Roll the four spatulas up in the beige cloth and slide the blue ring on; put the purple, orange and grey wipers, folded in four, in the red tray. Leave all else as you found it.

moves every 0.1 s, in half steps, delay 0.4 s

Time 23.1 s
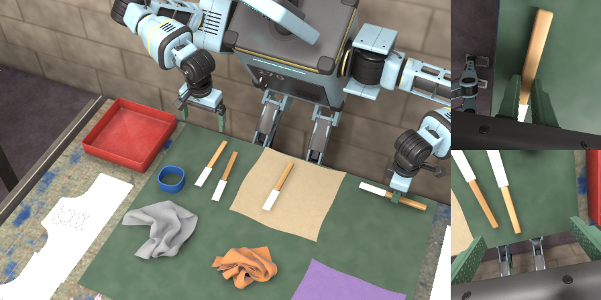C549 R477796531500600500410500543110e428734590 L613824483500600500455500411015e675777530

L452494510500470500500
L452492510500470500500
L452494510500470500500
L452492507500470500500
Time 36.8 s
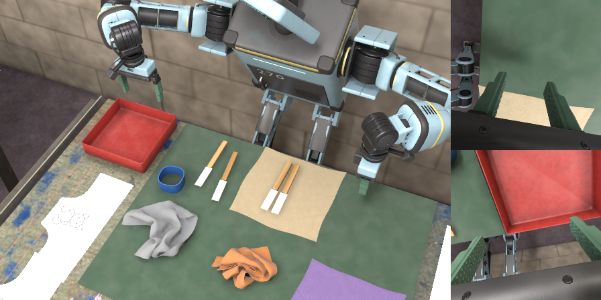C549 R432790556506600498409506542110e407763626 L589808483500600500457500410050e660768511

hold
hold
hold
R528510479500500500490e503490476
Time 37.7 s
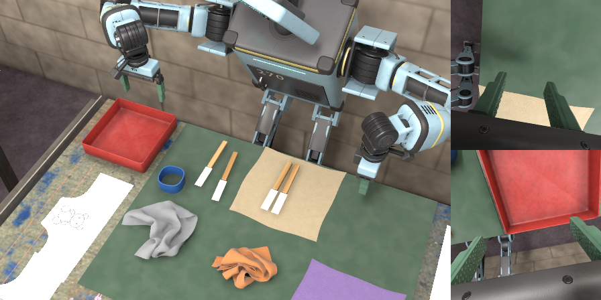C549 R435789554500600500408500539106e408760622 L589808483500600500457500410050e660769511

R564522453e522490436
R565522451499498499490e526492434
R564522453499496499500e529496434
R564522453500496500490e533498432
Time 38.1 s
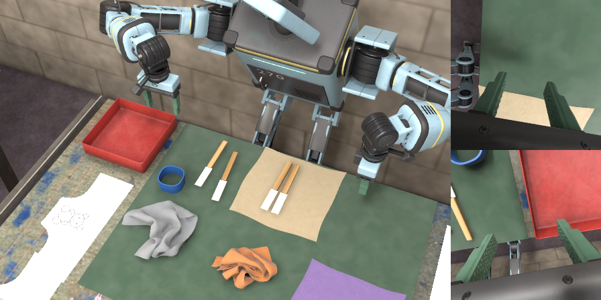C549 R450794543500600500407500537080e410757607 L589808483500600500457500410050e660768511

R564522453e537496434
R564524453499498499496
R558532456
R554540460500500500497
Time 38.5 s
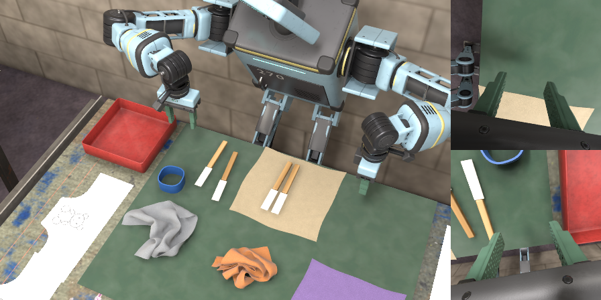C549 R464799532500600500406500535061e416756592 L589808483500600500457500410050e660768511

R551544463500500500500
R550544462499498499497
R550546462e540516455
R547542464
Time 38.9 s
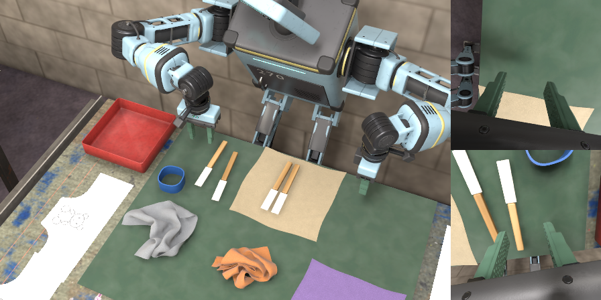C549 R478805522500600500406500534047e424756578 L589808482500600500457500410050e660768511

R529526478
R508506491
R500500500
hold
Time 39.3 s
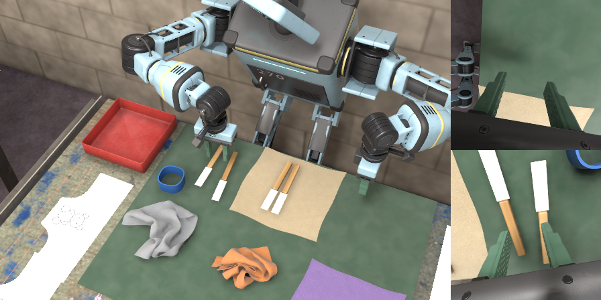C549 R489815514500600500406500533041e433760567 L589808483500600500457500410050e660768511

R500502500500500500497
R500514500
R501528499
R501532499
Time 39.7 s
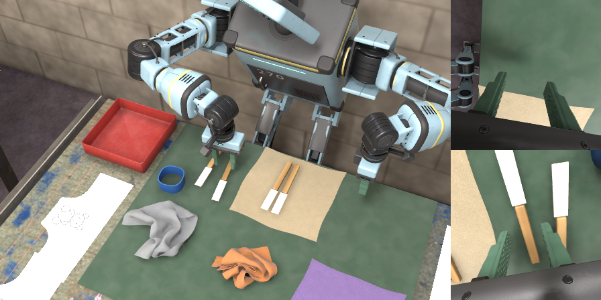C549 R493818511500600500406500533041e436762564 L589808483500600500457500410050e660768511

R501530499
R500524500
R500518500500500500497
R500512500
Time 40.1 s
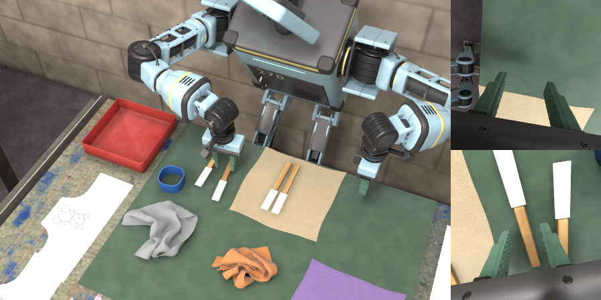C549 R493821511500600500406500533038e436764563 L589808483500600500457500410050e660768511

R500512500
R500512500
R500512500
hold
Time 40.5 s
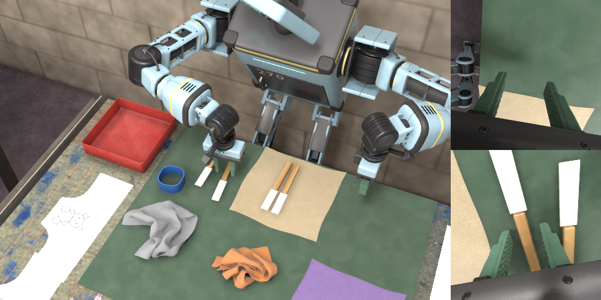C549 R493827510500600500406500533035e436767563 L589808483500600500457500410050e660768511

R500502500
hold
hold
R500498500500500500496
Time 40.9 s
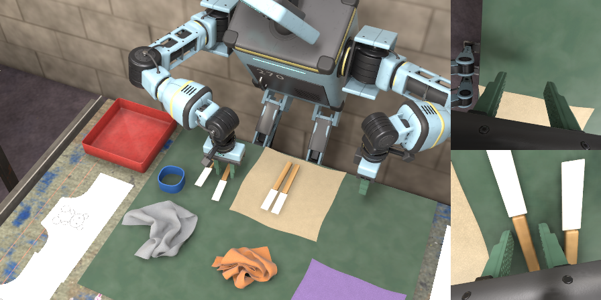C549 R493829510500600500406500533035e436768563 L589808483500600500457500410050e660768511

R500496500
R500496500500500500496
hold
R500498500500500500496
hold
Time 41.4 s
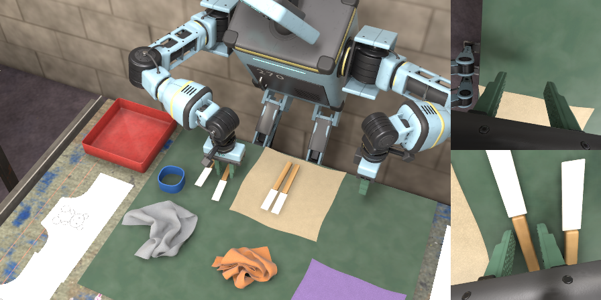C549 R493829510500600500406500533031e436768563 L589808483500600500457500410050e660768511

R501500499500500500496
hold
R500500500500500500496
hold
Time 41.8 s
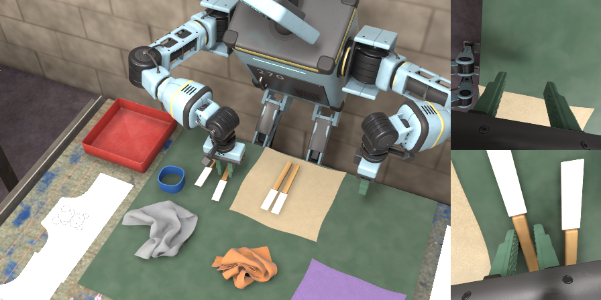C549 R493829510500600500406500533023e436768563 L589808483500600500457500410050e660768511

R500500500500500500496
hold
R500500500500500500496
R500500500500500500505
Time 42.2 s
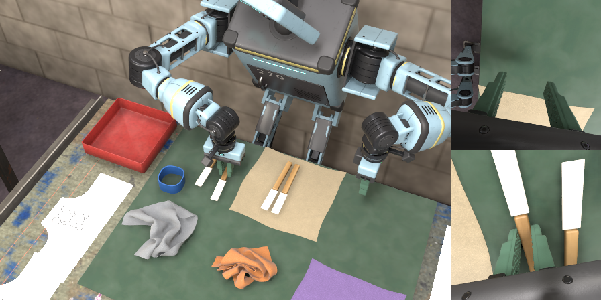C549 R493829510500600500406500533016e436768562 L589808483500600500457500410050e660768511

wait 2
R508474497e506480497
R521450495e515470492
R546460489500502500500e533478479
R570484481500504500500e553490464
R580496476500506500500e567496458
R580494476500506500500e569494461
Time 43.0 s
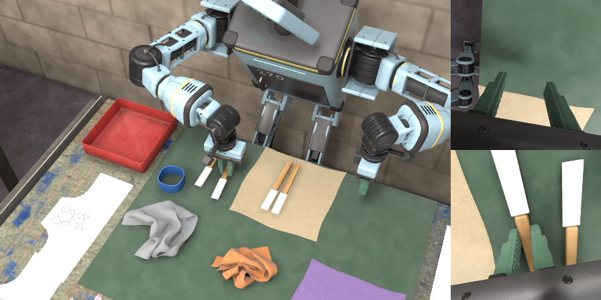C549 R495825510500600500406500533015e437766562 L589808483500600500457500410050e660769511

R580494479500506500500
R578490478499506499500
R578496478500506500500
R576496478500506500500
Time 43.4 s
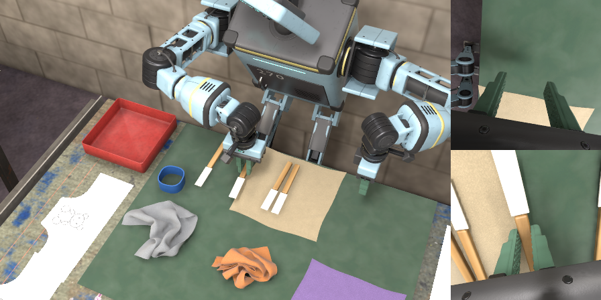C549 R510821506500600500407500536015e448763555 L589809483500600500457500410050e660768511

R559504484
R538510489
R528514488e531504493
R525514491e528504493
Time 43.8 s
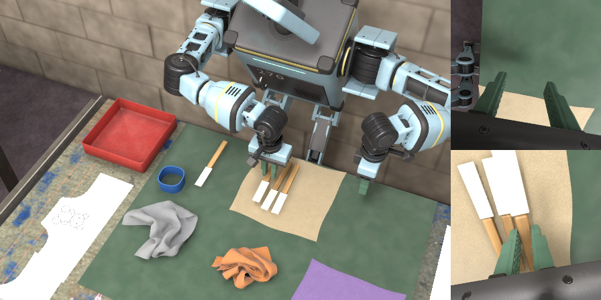C549 R527820501500600501409499541015e464763548 L589808483500600500457500410050e660768511

R517508494e516504498
Re503502500
hold
R499500501
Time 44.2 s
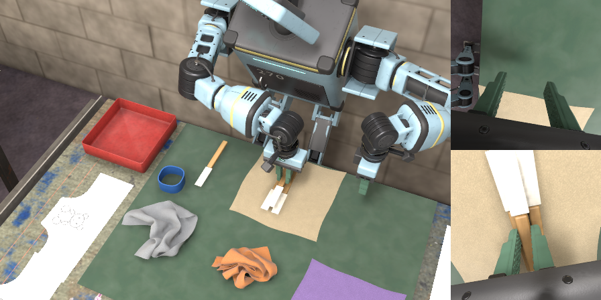C549 R536822498500600500409500541015e474764545 L589808483500600500457500410050e660768511

R500502500
R500508500
R501514501
R503514500
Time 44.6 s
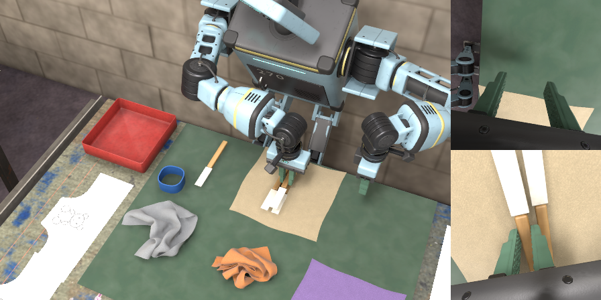C549 R537822497500600500409500541015e476765545 L589808483500600500457500410050e660768511

R503512500
R501508501
hold
hold
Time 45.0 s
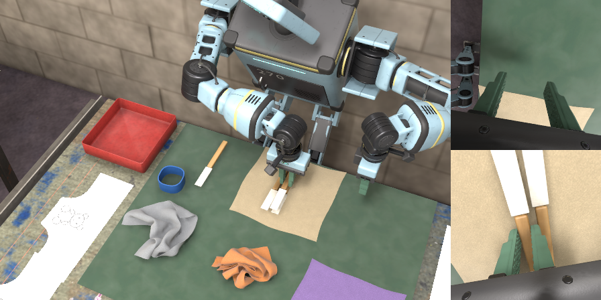C549 R538825498500600500409500541015e476766545 L589808483500600500457500410050e660768511

R499500499500498500514
R499500499500498500511
R500500500
hold
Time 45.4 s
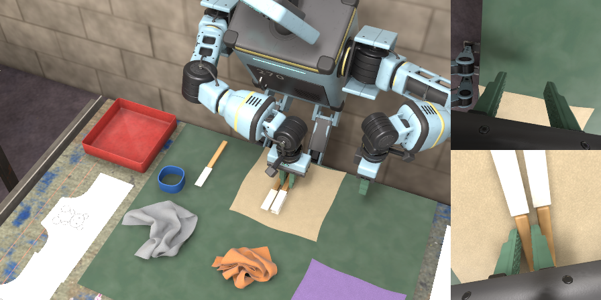C549 R538826498500600500409500541015e477767545 L589808483500600500457500410050e660768511

hold
R500490500
R500478500
R500470500
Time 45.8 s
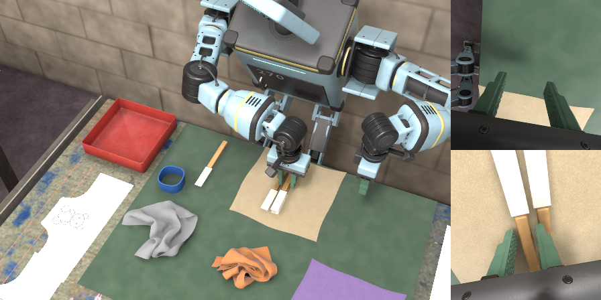C549 R538826498500600500409500541026e476767545 L589808483500600500457500410050e660768511

R497470500500500500503
R473480511e469482510
R444490525500502500500e434484518
R428494534e417490524
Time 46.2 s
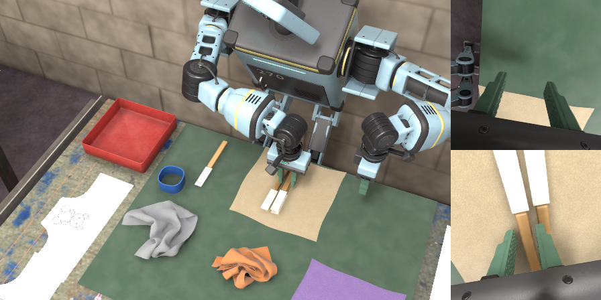C549 R538823498500600500409500541026e476766545 L589808483500600500457500410050e660768511

R425496536500500500503e422494525
R426496535e426492529
R425496534
R425496534
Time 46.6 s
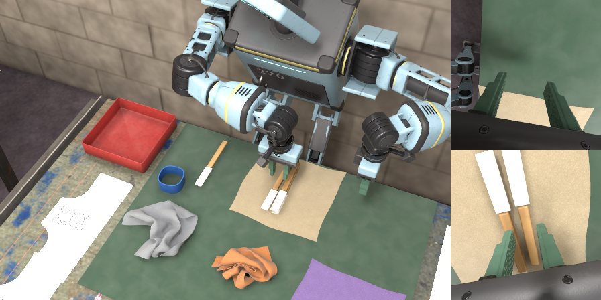C549 R530819501500600500409500541029e470762547 L589808482500600500457500410050e660768511

R425496534501502501504
R428498534
R428496534e435496549
R426496535e437496553
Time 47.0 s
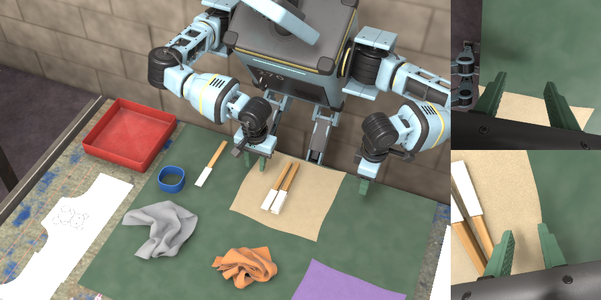C549 R515818508500600499409500541032e452761553 L589808483500600500457500410050e660769511

R428498534500502500500e442500553
R444510525e456508541
R465520514501500501503e475510523
R478526509e482512516
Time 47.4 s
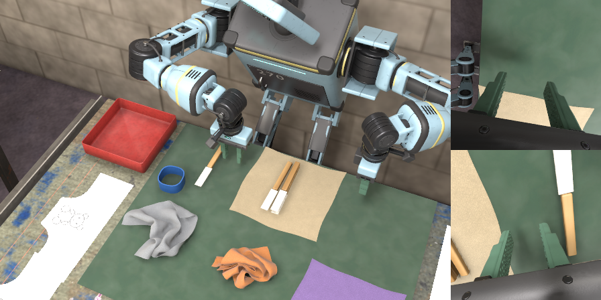C549 R497817516500600499409500542036e437761563 L589808482500600500457500410050e660769511

R480528509500500500497e484516515
R486526506e488514510
R494528503501500499497e496514502
R499526499
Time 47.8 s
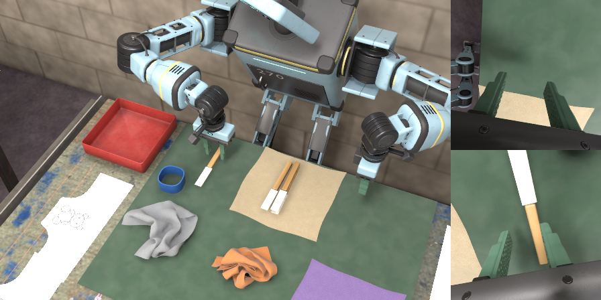C549 R486820521500600500409500543039e428762572 L589808483500600500457500410050e660768511

R501526499
R500516500
hold
hold
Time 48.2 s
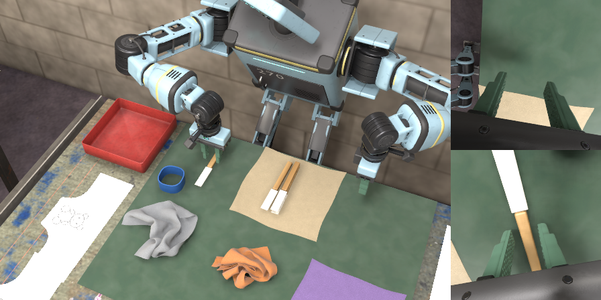C549 R483826522500600500410500543033e425765574 L589808483500600500457500410050e660768511

hold
R500500500500500500496
hold
R500500500500500500496
R500500500500500500496
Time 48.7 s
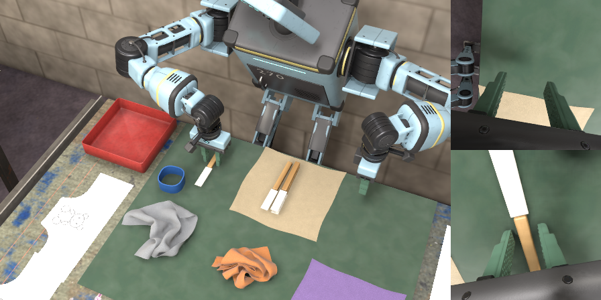C549 R483829522501600500409500542033e425767574 L589808483500600500457500410050e660768511

R500500500500500500496
R500500500500500500496
R500500500500500500496
R500500500500500500496
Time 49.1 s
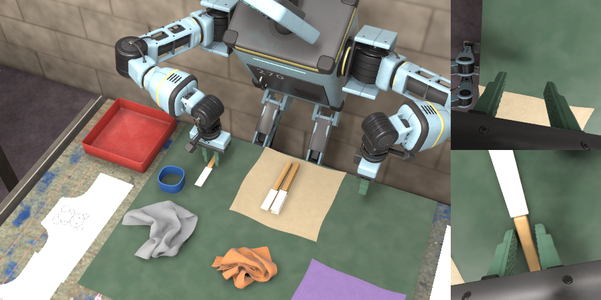C549 R483829522501600500409500542025e425767574 L589808483500600500457500410050e660768511

R500500500500500500496
R500500500500500500496
hold
R500500500500500500496
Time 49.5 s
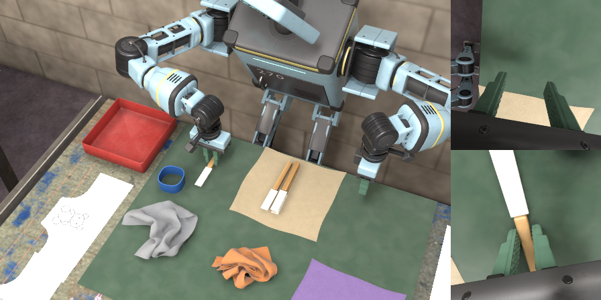C549 R483829522501600500409500542017e425767574 L589808483500600500457500410050e660768511

R500500500500500500505
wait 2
R506474497
R515450492
R542460482
R566484471501502501500e553482449
R575496464
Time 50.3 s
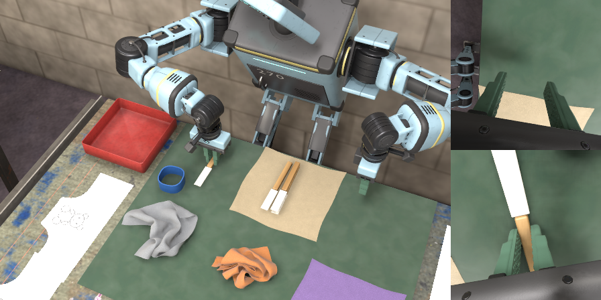C549 R483829522501600500409500543015e425767574 L589808483500600500457500410050e660768511

R575496464
R575496466
R577494465499502499500
R577496465
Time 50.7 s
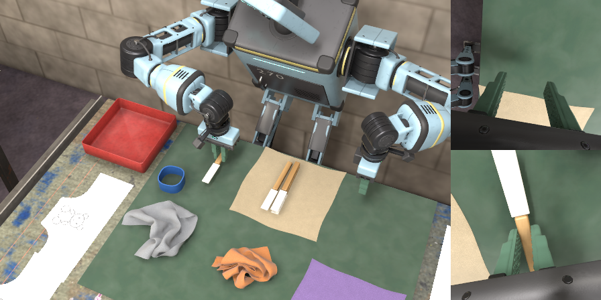C549 R492821518500600501410500543015e432763567 L589808483500600500457500410050e660768511

R574496465e568496465
R577496465e574492468
R572496466
R552502477500502500500
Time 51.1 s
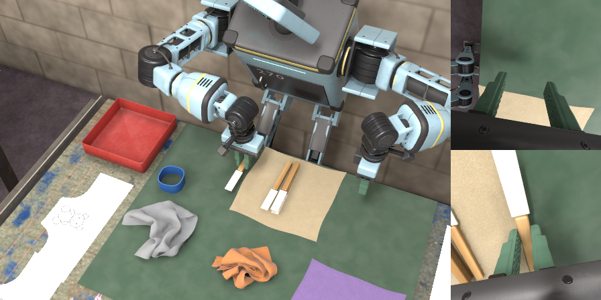C549 R509820510500600501410500544015e446763556 L589808483500600500457500410050e660768511

R531510488
R521512489
R518512489
R513512495
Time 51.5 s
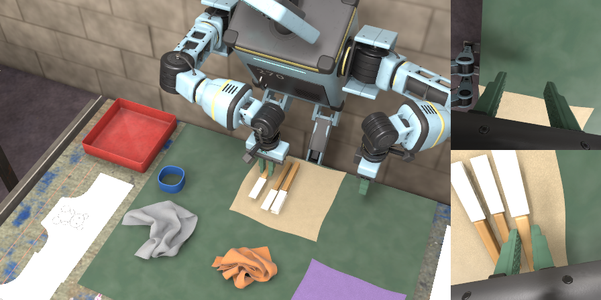C549 R523819504500600500410500544015e463762549 L589808482500600500457500410050e660768511

R504512498
R500512500
R500512500
R500510500
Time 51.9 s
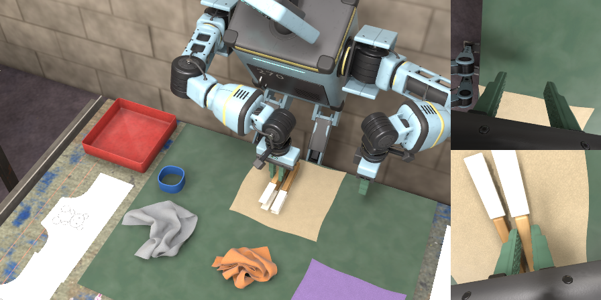C549 R531822500500600501411500545015e469764546 L589808483500600500457500410050e660768511

R500510500
hold
hold
hold
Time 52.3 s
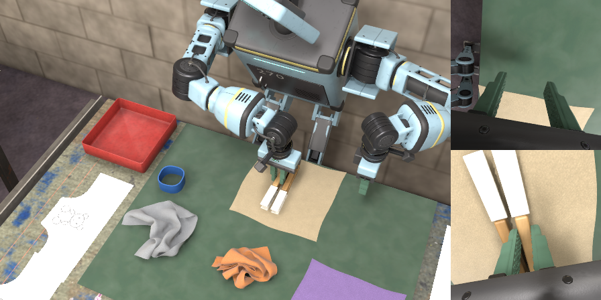C549 R532824500500600500411500545015e470766546 L589808483500600500457500410050e660768511

R500500500500500500514
R500500500500500500504
hold
hold
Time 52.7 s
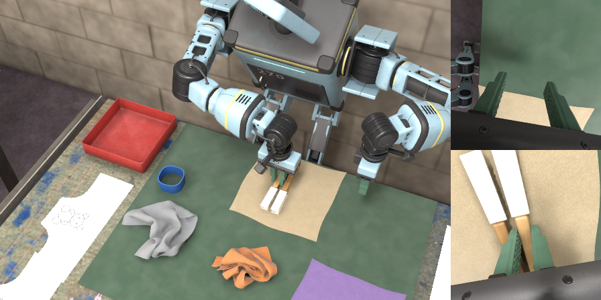C549 R532826500500600500411500545015e470766546 L589808483500600500457500410050e660768511

R500496500
R500488500
R500482500
R500480500
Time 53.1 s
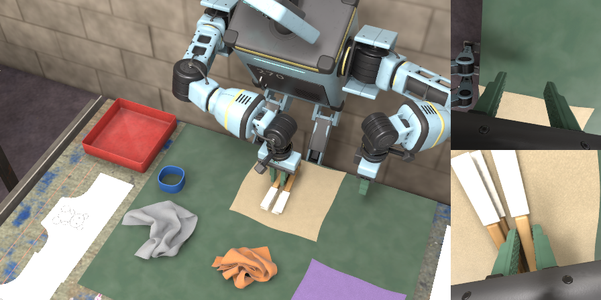C549 R532826500500600500411500545019e470766546 L589808483500600500457500410050e660768511

R503484503500500500515
R512494508500498500500
R517500514500498500525
R519500515
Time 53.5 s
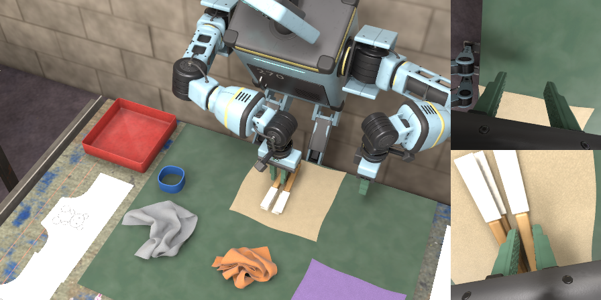C549 R532823500500600500411500545019e470765546 L589808483500600500457500410050e660768511

R519500512500498500514
R519500512e511490500
R513504509e504492501
R506512505
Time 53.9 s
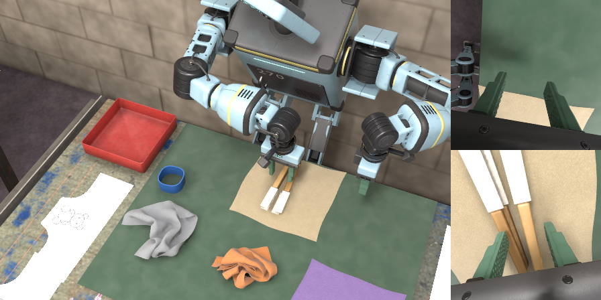C549 R534822502500600500410500544049e470764546 L589808483500600500457500410050e660768511

R501520501
R500522500
R500520500
R500520500
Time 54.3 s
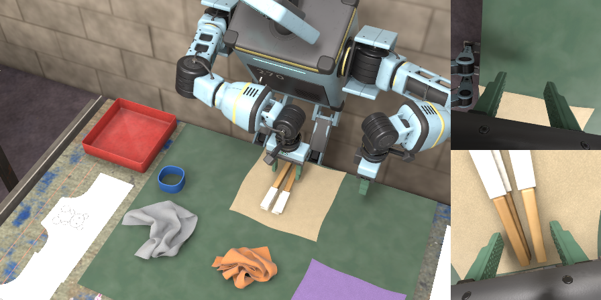C549 R538822504500600500410500543062e472763546 L589808483500600500457500410050e660768511

R500516500
R500508500
hold
hold
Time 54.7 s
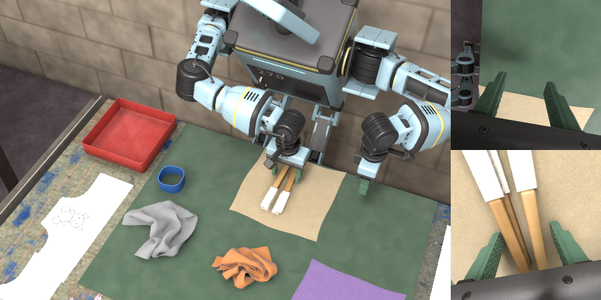C549 R538827504500600500410500543062e472766546 L589808483500600500457500410050e660768511

R500500500500500500497
hold
R500500500500500500497
hold
R500500500500500500497
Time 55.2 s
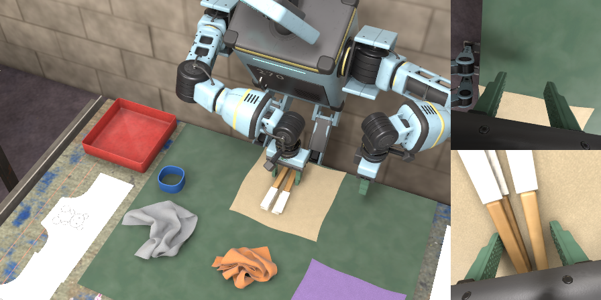C549 R538829504500600500410500543062e472767545 L589808483500600500457500410050e660768511

hold
R500500500500500500497
hold
R500500500500500500497
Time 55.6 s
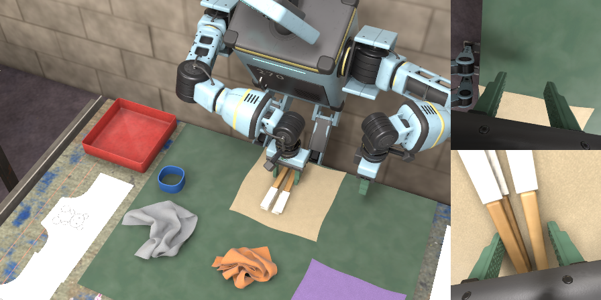C549 R538829504500600500410500543056e472767545 L589808483500600500457500410050e660768511

hold
R500500500500500500497
hold
hold
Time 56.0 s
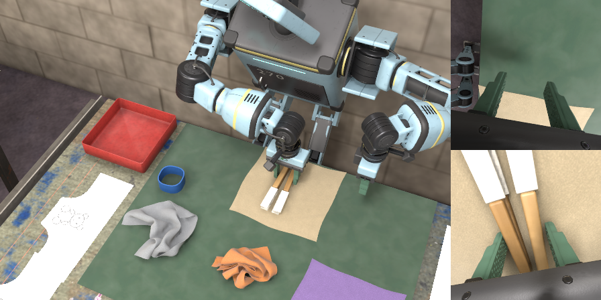C549 R538829504500600500410500543050e472767545 L589808483500600500457500410050e660768511

hold
R500500500500500500497
hold
R500500500500500500497
hold
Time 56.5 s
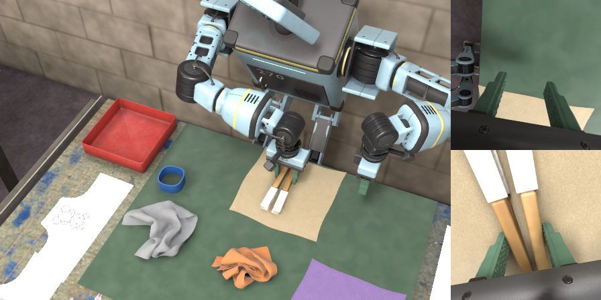C549 R538829504500600500410500543044e472767545 L589808483500600500457500410050e660768511

R500500500500500500497
hold
hold
hold
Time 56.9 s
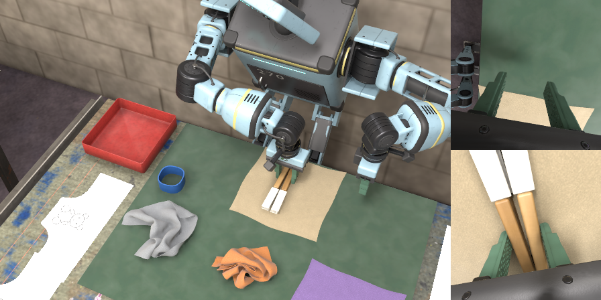C549 R538829504500600500410500543038e472767545 L589808483500600500457500410050e660768511

R500500500500500500514
hold
hold
hold
R500494500 L495500506500508500500
